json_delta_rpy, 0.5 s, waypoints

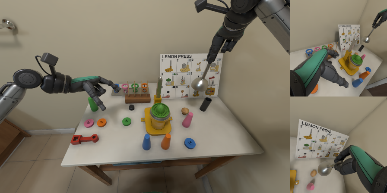R 542 -308 348, 2 -1 -100, 82 -57 3, 4, tips 15 36 124, 24 53 126, 6 58 125, -10 43 56, -22 42 51. L 458 101 241, -27 -69 -67, -94 35 2, 95, tips 15 8 124, 23 -102 125, 6 -102 125, -10 -41 66, -21 -39 60. Base. Camera 151 -7 523, 73 -7 -68, -8 -100 1

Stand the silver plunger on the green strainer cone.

{"right": {"position": {"x": -47.1, "y": 118.4, "z": 11.9}, "rotation": {"roll": 0.0, "pitch": -0.4, "yaw": 15.4}, "grip": 0.00, "thumb": {"thumb_x": 1.9, "thumb_y": 14.7, "thumb_z": -4.9}, "index": {"index_x": -1.9, "index_y": -7.0, "index_z": -2.8}, "middle": {"middle_x": -0.7, "middle_y": -8.4, "middle_z": -3.9}, "ring": {"ring_x": -0.1, "ring_y": 0.2, "ring_z": -0.1}, "little": {"little_x": 0.3, "little_y": 0.0, "little_z": -0.1}}, "left": {"position": {"x": -0.5, "y": 0.1, "z": -0.1}, "thumb": {"thumb_x": 0.1, "thumb_y": -0.1, "thumb_z": 0.2}, "index": {"index_x": 0.1, "index_y": 0.3, "index_z": 0.8}, "middle": {"middle_x": 0.0, "middle_y": -0.2, "middle_z": 0.0}, "ring": {"ring_x": 0.0, "ring_y": -0.1, "ring_z": -0.2}, "little": {"little_x": 0.5, "little_y": -0.1, "little_z": -0.9}}, "base": {"forward": 0.0, "left": 0.1, "turn_left": 0.0}}
